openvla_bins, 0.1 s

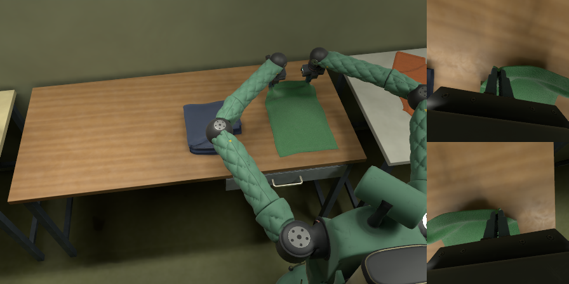R 510 -334 2035, -2 40 92, 99 -12 7, 4. L 309 -306 2021, -1 40 92, 99 -12 6, 6. Base. Camera 1656, -2 -60 -80

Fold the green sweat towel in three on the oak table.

129 131 118 133 127 129 4 129 131 118 133 128 128 18 128 128 128
